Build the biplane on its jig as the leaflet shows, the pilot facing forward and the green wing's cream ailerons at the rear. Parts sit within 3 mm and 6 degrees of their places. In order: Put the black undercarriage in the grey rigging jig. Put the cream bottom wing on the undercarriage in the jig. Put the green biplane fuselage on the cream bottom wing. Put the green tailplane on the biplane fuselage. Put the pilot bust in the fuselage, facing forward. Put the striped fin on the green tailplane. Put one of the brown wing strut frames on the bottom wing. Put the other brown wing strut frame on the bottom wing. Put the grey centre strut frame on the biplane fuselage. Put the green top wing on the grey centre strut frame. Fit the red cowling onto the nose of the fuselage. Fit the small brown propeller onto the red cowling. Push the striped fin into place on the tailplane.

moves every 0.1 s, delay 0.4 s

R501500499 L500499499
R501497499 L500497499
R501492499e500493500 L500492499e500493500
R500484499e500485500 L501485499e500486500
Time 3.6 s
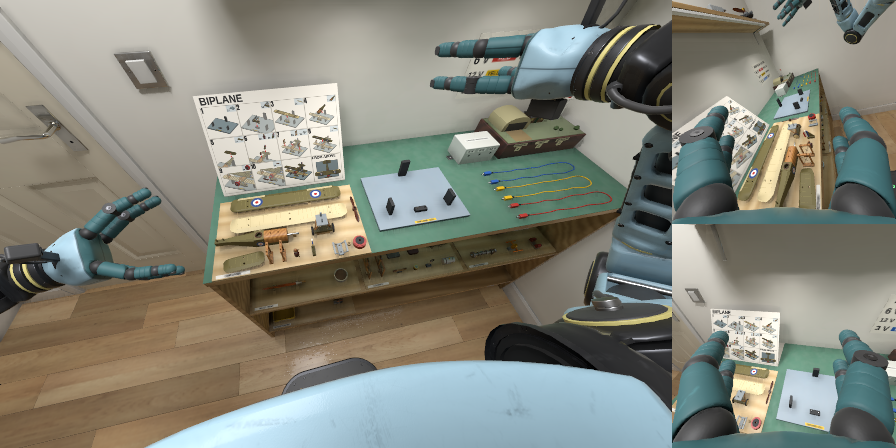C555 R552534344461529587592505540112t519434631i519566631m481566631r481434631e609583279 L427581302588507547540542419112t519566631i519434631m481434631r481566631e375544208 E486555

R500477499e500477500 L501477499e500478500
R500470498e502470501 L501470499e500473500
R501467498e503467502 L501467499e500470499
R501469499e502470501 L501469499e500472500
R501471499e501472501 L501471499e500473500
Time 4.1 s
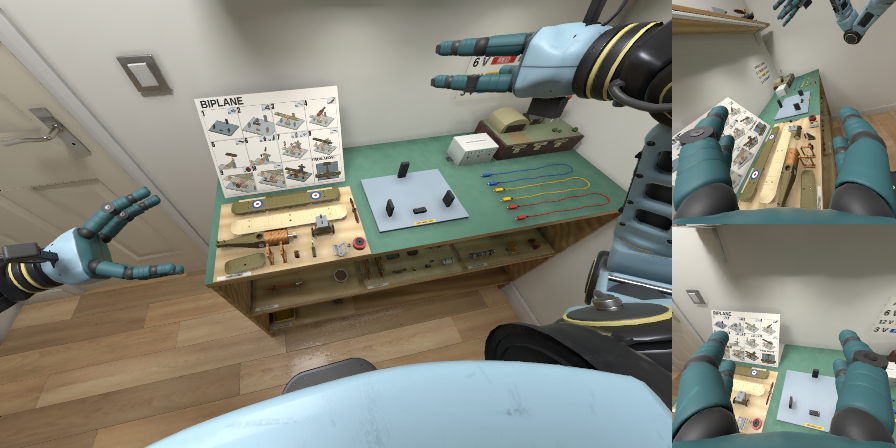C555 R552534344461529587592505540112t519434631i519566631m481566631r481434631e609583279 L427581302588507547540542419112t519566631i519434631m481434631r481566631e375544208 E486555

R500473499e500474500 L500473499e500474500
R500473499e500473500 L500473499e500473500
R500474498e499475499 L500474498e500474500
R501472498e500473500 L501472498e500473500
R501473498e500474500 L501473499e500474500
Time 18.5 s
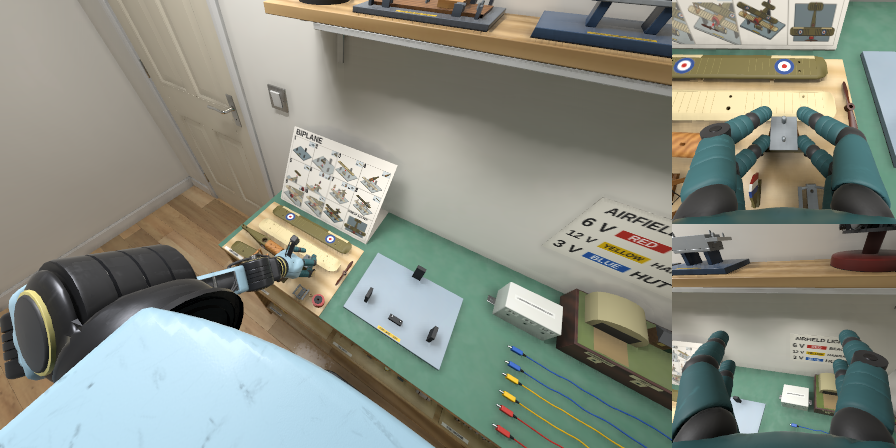C552 R618535271536529588592505461112t519434631i519566631m481566631r481434631e610584184 L476663342540571558583500444025t519521631i519480631m481477632r481522632e398591271 E533552

Lm500506498
Lm500506498
Lr500493498
Lm500507498
hold
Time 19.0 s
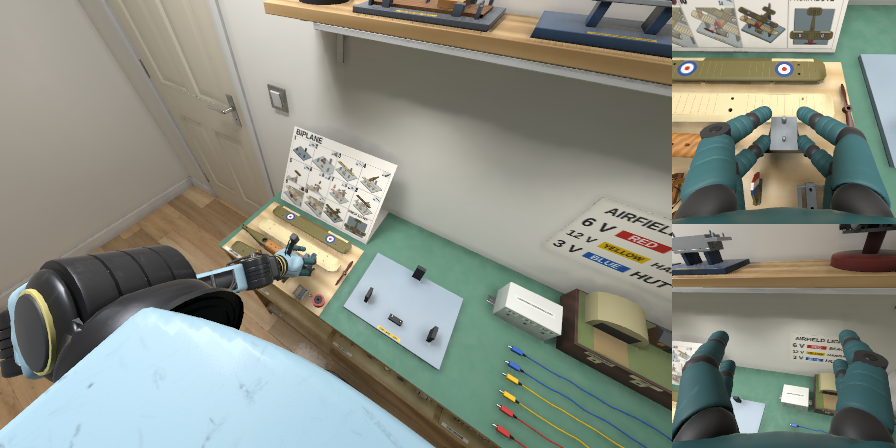C552 R618535271536529588592505461112t519434631i519566631m481566631r481434631e610584184 L476662342540571558583500444025t519521631i519480631m481478632r481522632e397591271 E533552

L501495499e498496505
L504487497m500508498
L511480493r500492498
L522477486
L534478479
L545481472m500508497r500492497e520527491
L552485469m500509497r500491497e529535488
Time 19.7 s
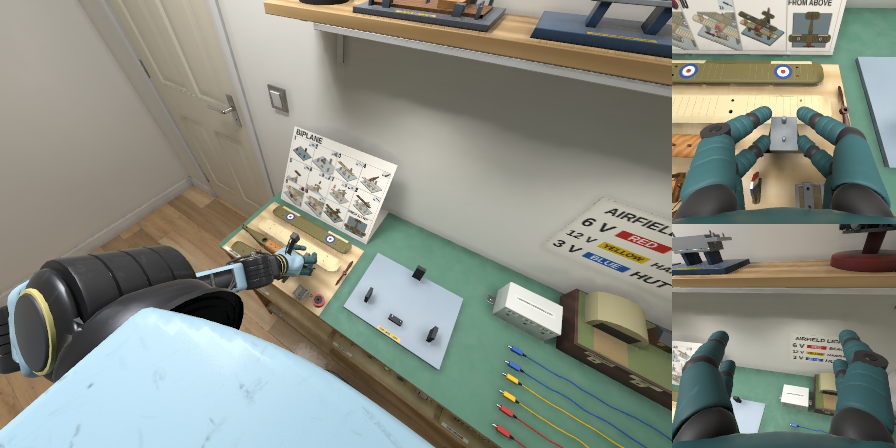C552 R618535271536529588592505461112t519434631i519566631m481566631r481434631e610584184 L478659341540571558583500444025t519521631i519480631m481478631r481522631e396589272 E533552

L556489467501500499500e536538486
L557491466e542538483
L557491465e546535483
L557491465e548531482
L557491465m500510497r500490497e550527483
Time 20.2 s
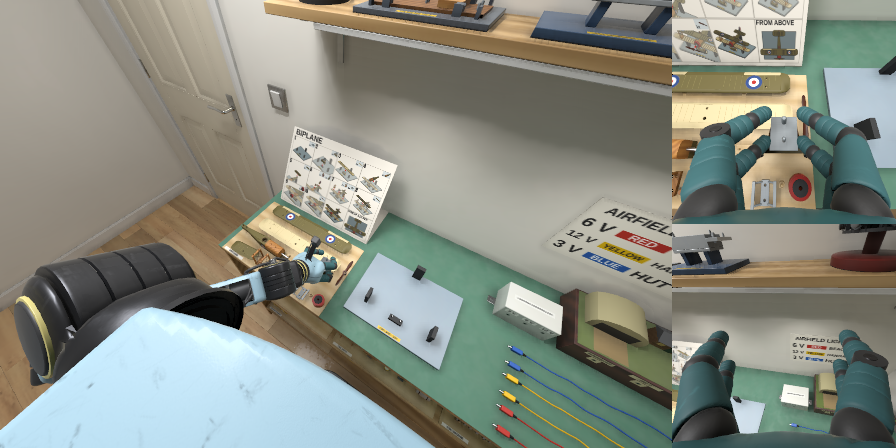C552 R618535271536529588592505461112t519434631i519566631m481566631r481434631e610584184 L496651330539571559583501444025t519521631i519480631m481478631r481522631e406601268 E533552

L557492466e552522483
L556493466501500499500e552518483
L554498467e550513484
L551504468e546509487
L544512473
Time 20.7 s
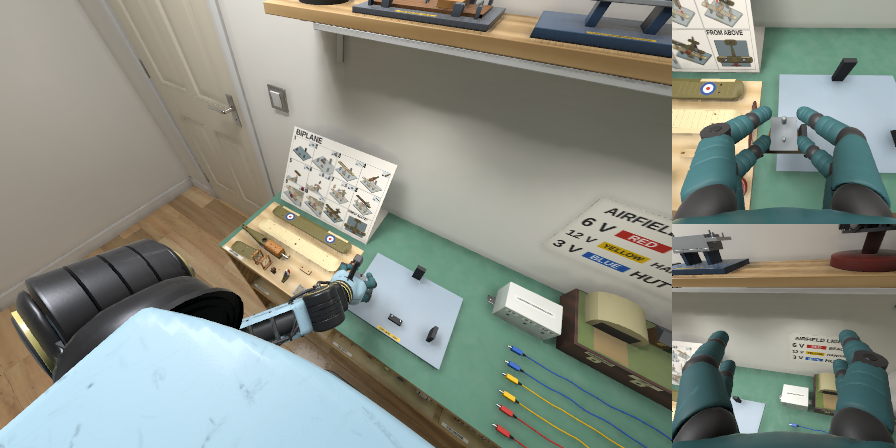C552 R618535271536529588592505460112t519434631i519566631m481566631r481434631e610584184 L521648316539570560583501445025t519521631i519480631m481478631r481522631e427614260 E533552

L533520479m500511497r500489497
L520525486
L509526493
L502522497
L499516499
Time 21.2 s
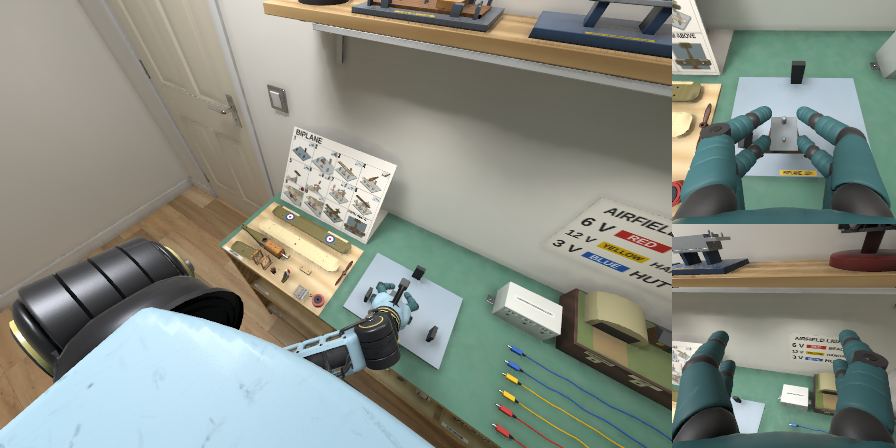C552 R618535271536529588592505461112t519434631i519566631m481566631r481434631e609584184 L542651303539569561584501445025t519521631i519480631m481478631r481522631e446618254 E533552

L498511499r500488497
L498508499m500512497
L498506499
hold
L499502500m500512497
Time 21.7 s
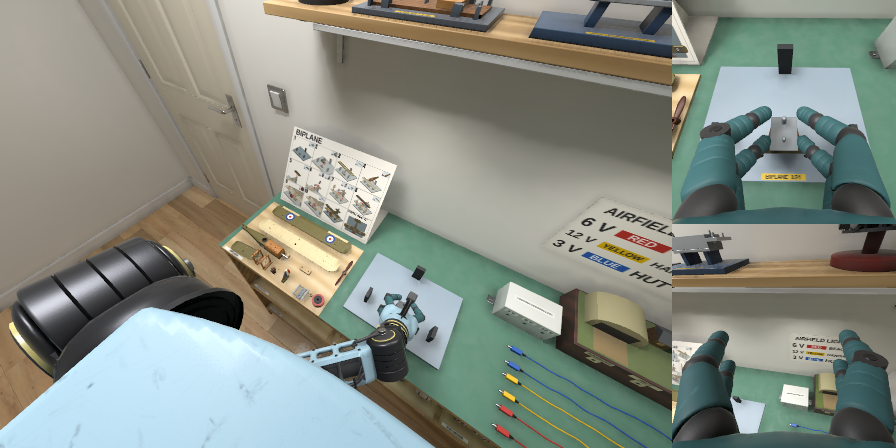C552 R617535271536529588592505461112t519434631i519566631m481566631r481434631e609584184 L545659301539569560583501445025t519521631i519480631m481478631r481522631e448618254 E533552

hold
Lr500487497
Lm500513497
Lr500487496
hold
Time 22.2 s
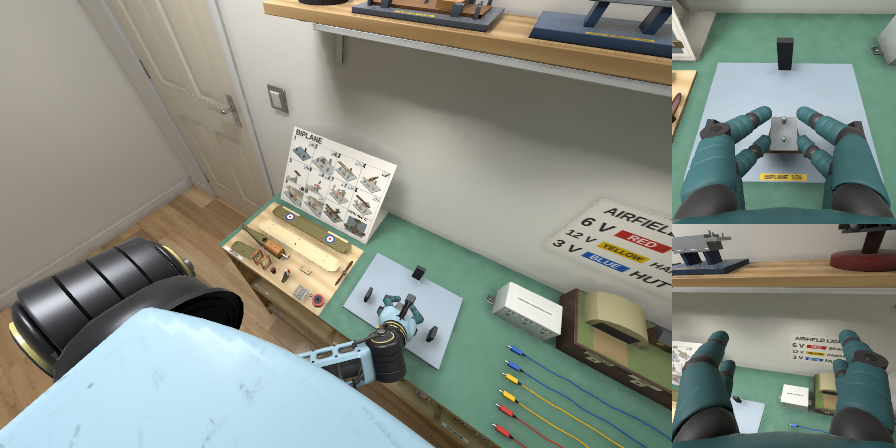C552 R618535271536529588592505461112t519434631i519566631m481566631r481434631e609584184 L545661301539569560583501445025t519521631i519480631m481478631r481522631e448618254 E533552

Lm500513496
L498500500
hold
Lm500514495
hold
L498499500r500487495
Lm500514495
Lr500486495
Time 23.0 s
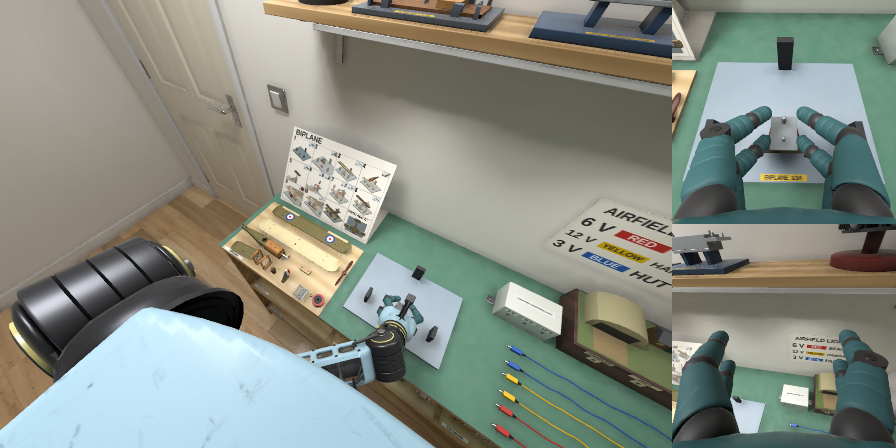C552 R618535271536529588592505461112t519434631i519566631m481566631r481434631e609584184 L545661301540569560583501445025t519521631i519480631m481478632r481521632e448618254 E533552

L498500500
hold
Lm500514495
Lr500485495
hold
L499501500
L499502500
L500503500
L499504499r500484495
L499504499
